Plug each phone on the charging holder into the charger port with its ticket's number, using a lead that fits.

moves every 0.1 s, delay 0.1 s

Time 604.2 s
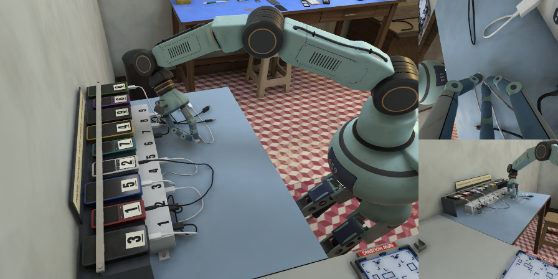C543 R480660432549575455445566551006t500480650i507501647m494500646e529583442

Rt500505498
Rm514496492
hold
hold
hold
Rt500516494
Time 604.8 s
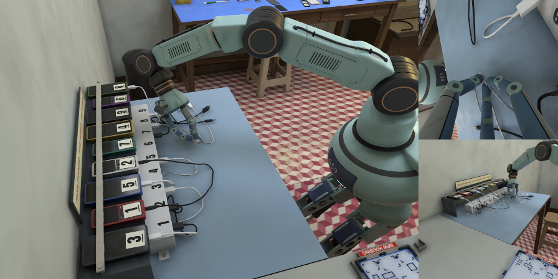C543 R480660432549575455445566551006t500481650i507502647m494500646e529583442

Rt500518492
Rt500519490
Rt500519490m510495494
Rt500518490i490494494
Rt500516492i491493494
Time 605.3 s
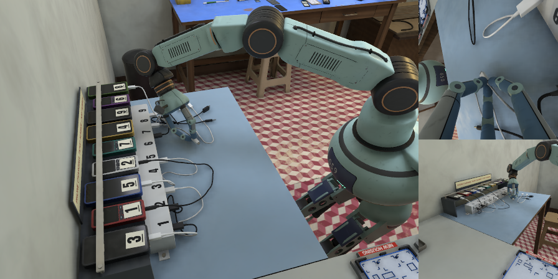C543 R480660432549575455445566551002t500490646i508505648m493503647e529583442

hold
hold
hold
Rt500502499i490493494m510495495
Rt500508495i482489488m517491488
Rt500514492i476485482m524487482
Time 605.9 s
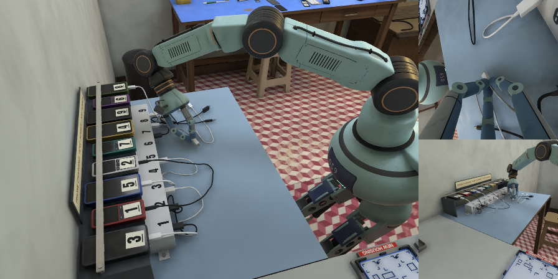C543 R480660432549575455445566551000t500494645i508505648m493503648e529583442

hold
Ri476486482
hold
hold
Rt500493500i500499499m501500499
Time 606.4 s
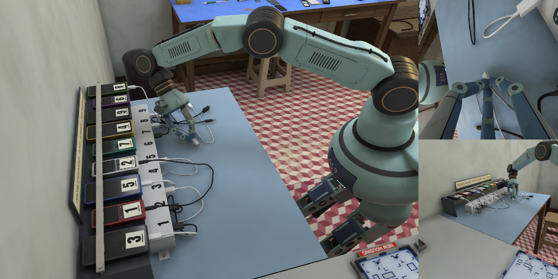C543 R480660432549575455445566551000t500494645i507505648m494502647e529583442

Rt500494499
Rt500494499i499500499m501501499
Rt500495500
Rt500500501i497500499
Rt500502501i497500499
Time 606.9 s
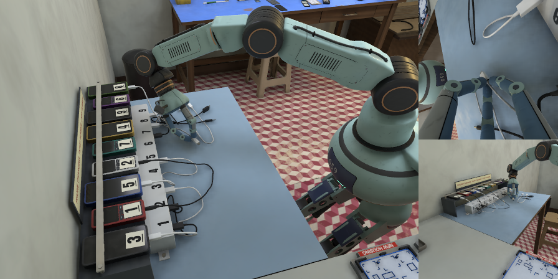C543 R480660432549575455445566551005t500487644i509505648m492503647e529583442

hold
hold
hold
R497485502497508504500
R493470503493517508500
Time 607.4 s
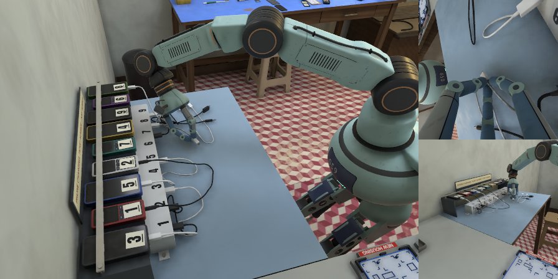C543 R480660432548575455445566551004t500489645i509505648m492503647e529583442

R492464505490524510500
R491469505489529510500
R490475505489531508500
R490479505489532506500
R491484505490533505500
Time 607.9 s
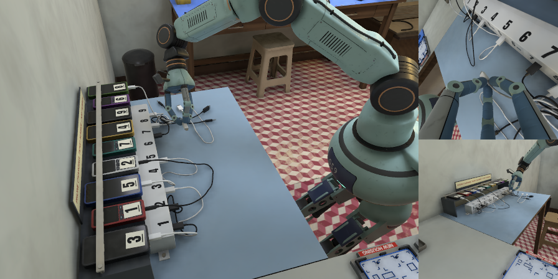C543 R474644433511570429459568561004t500489645i509506648m492503647e540563449

R491487505491534503500
R490489504492533502500
R488491503492533501500
R488494503493533499500
R487496503493534498500
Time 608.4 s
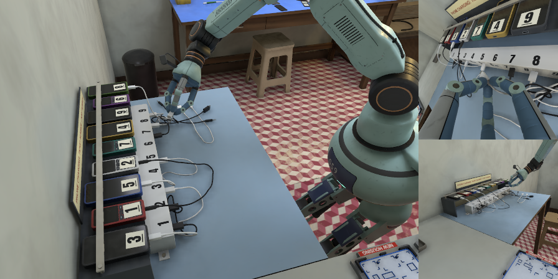C543 R467637435461556427495578563004t500489645i509506648m492504647e552548448

R485498502493534498500
R484500501494534497500
R481503501494533495500
R479505501493532494500
R477508500493529494500
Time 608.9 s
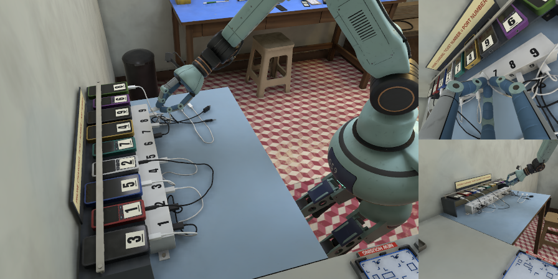C543 R458636437426552457535584542004t500489645i509506648m492504647e558540440

R478510498493523495500
R485507498496513497500
R494503498499505499500
hold
hold
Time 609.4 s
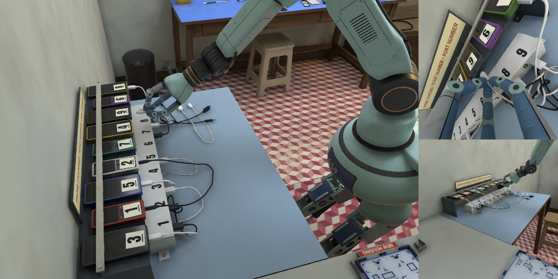C543 R449640437420555478552583519004t500489645i509506648m492504647e556542434

hold
R499500500
hold
R499499500
hold
R499500500
hold
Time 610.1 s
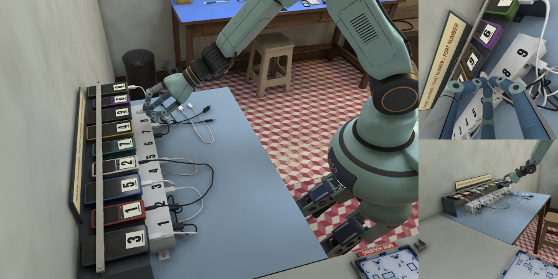C543 R448640437419555478552583519004t500489645i509506648m492504647e556542434

hold
Rt500497500i493495495m507498496
Rt500495500i492495495
Rt500494500
Ri493497497
Rt500500501i493498497
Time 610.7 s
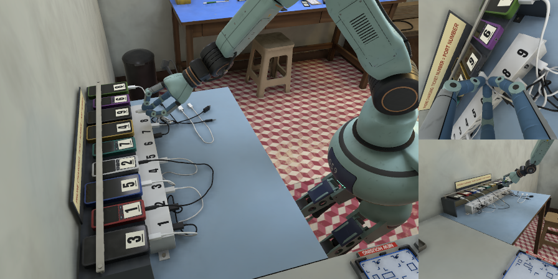C543 R448640437419555478552583520005t500485645i508504647m493502646e556542434

Rt500503500
hold
hold
hold
hold
hold
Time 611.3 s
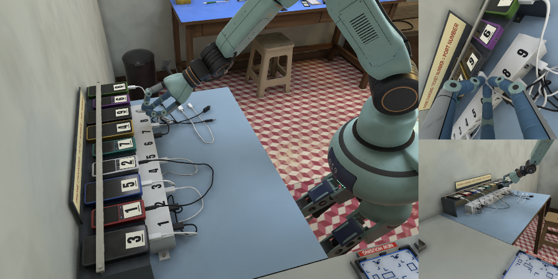C543 R448640437419555478552583520005t500485646i508504647m493502646e556542434

R501500500
hold
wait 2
R495500498504500496500t500504499
R491499497507500492500t500506499
R493499498505500494500t500508498
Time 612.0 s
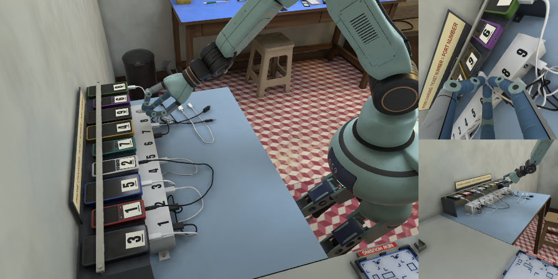C543 R448640437421557479554582521005t500485646i508504647m493502646e556542434

R497499500t500508498
Rt500507497
Rt500504497m506497497
hold
hold
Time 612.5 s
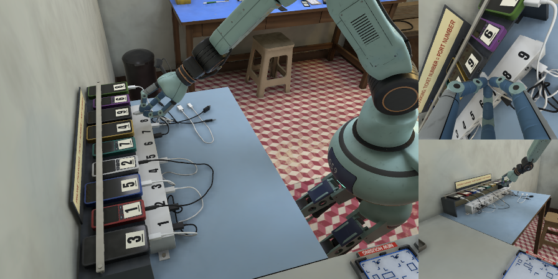C543 R446640437424562482558578525003t500490645i508505647m493504646e556542433

hold
R499498500
R498497500
R499497500
hold
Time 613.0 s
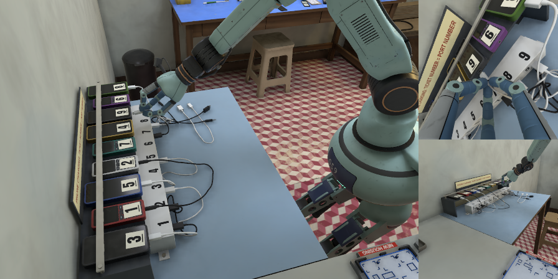C543 R446639436424562482558578525003t500490644i508505647m493503646e556542433

hold
hold
R499499500
R499498501
hold
R500499500
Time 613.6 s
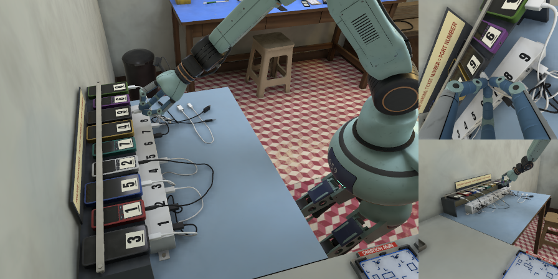C543 R446638437424562482558578525002t500490644i508505647m493503646e556541433

hold
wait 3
R500501499
hold
R499501499
R498500499
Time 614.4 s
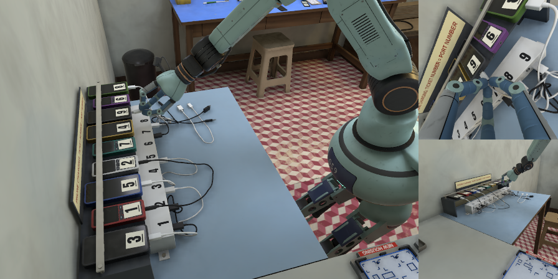C543 R446638436424562482558578525002t500491643i508505647m493503646e556541433

R497500499
hold
hold
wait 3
R498502499
R497503499
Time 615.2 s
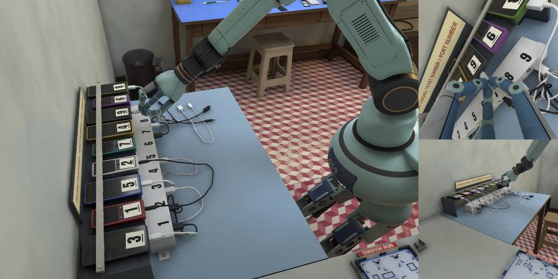C543 R445638436424562482558578525002t500491643i508505647m493503646e556542432

R496502499
R495500499
hold
hold
Rt500490504
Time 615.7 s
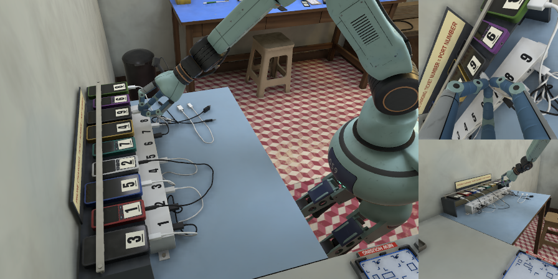C543 R445639436424562482558578525002t500492643i508506647m493504646e555542432

Rt500485506
Rt500482507
Rt500497502
R496501498t500506498
R495501498t500510496
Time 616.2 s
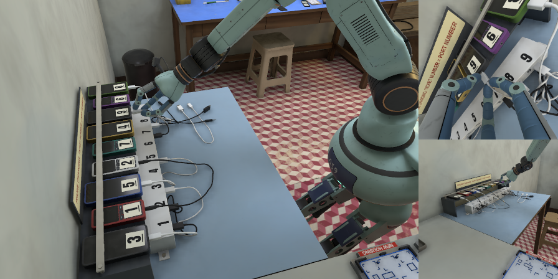C543 R445639436424562482558578525011t500478649i508506647m493504646e555542432

R494501498
R493501498
R492501497
hold
hold
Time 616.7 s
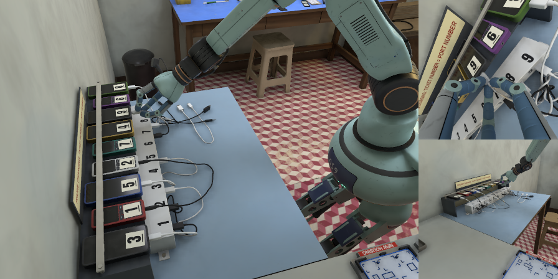C543 R444639436424563482558577525007t500486645i508508647m493505646e555543432

hold
R493499498
R491499498
R490499498
R490499498t500501500
hold
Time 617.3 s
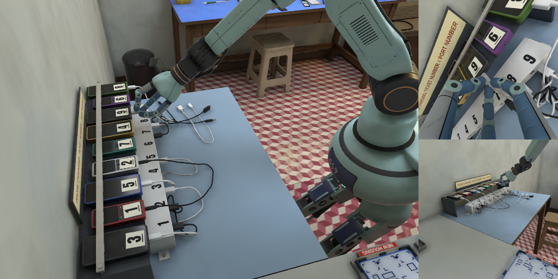C543 R443639436424563482558577525007t500486645i508509647m493506646e554543432

hold
hold
R495501498
R497501499
R498501500
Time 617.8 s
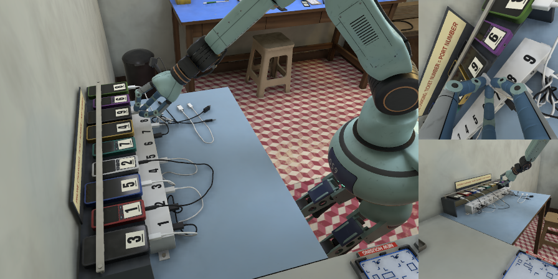C543 R443639436424563482558577525007t500487645i508508647m493506646e554543432

R499501500
R501501500
R502500501
Ri492497496m506498497
Rt500501499
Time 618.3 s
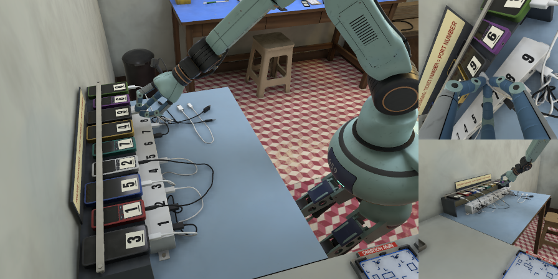C543 R444639436424562482558578525005t500487646i508505647m493503646e555543432

R501500500
Rt500501498
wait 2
Rt500493503i508504500m491507501
Rt500491503i512507499m486510500
Ri514508498m485511500
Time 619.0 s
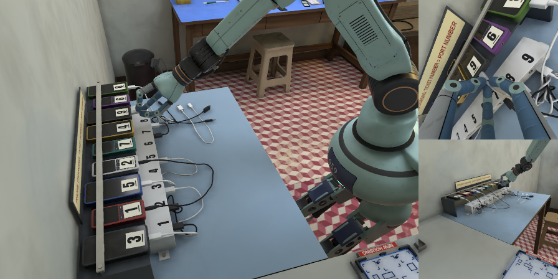C543 R444639436424562482558578525006t500486644i509505647m492503646e555543432

Ri507504500m493504501
Rt500499500i501501501m499500501
Ri498499501
R501499500
hold
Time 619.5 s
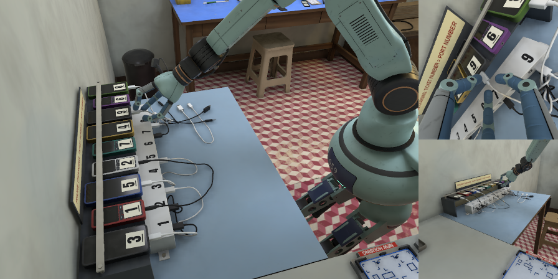C543 R444639436424562482558578525028t500479647i519511647m481511647e555542432

R502498501
R505494501m501500500
R508489502
R511482503
R514477504
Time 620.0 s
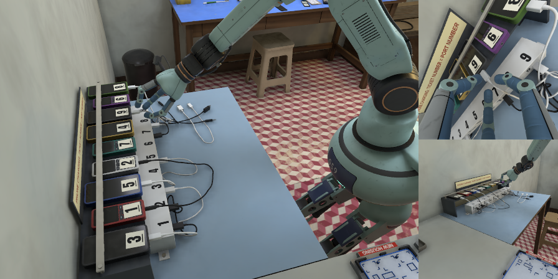C543 R446637437424562482558578525027t500479647i518511647m482511647e557540432

R516473504
R516472505
R515473504
R513477503
R508487502
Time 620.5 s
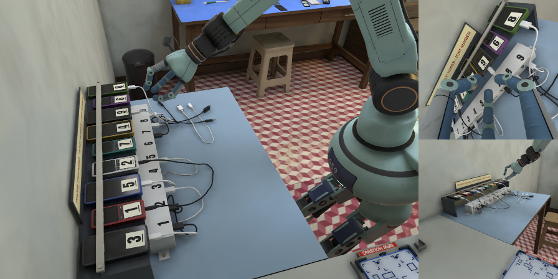C543 R454623439424562482558578525027t500479647i518511647m482511647e569532431

hold
hold
R499500500
hold
hold
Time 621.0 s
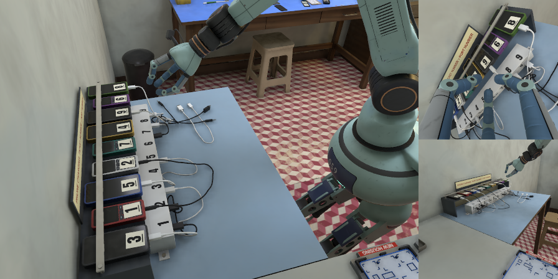C543 R456619440424563482558578525027t500479647i518511647m482511647e572530431

hold
B500498500
B499495500
B499491500
B498487500
B498483500
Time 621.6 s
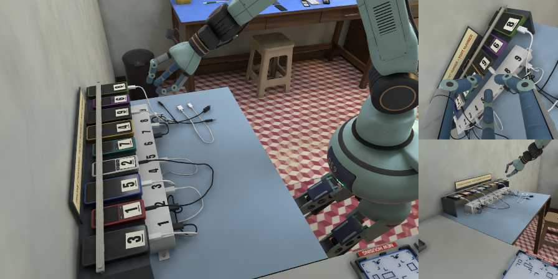C543 R456619441424562482558578525027t500479647i518511647m482511647e572530433

B498480500
B497477500
B496474500
B496472500
B496470500
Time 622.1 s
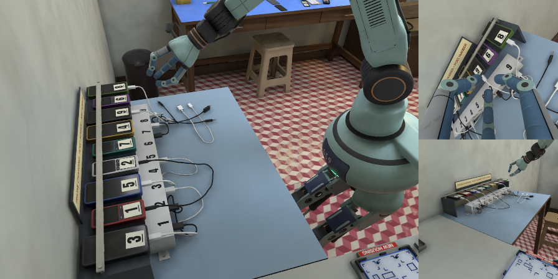C543 R454619453424563482558578525027t500479647i518511647m482511647e570530444

B496467500
B496465500
B496464500
B495463500
B495462500
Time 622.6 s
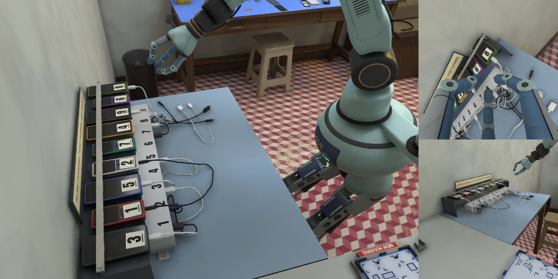C543 R452619471424562482558578525027t500479647i518511647m482511647e567530462

B495461500
B495461500
B495461500
B495462500
B495463500
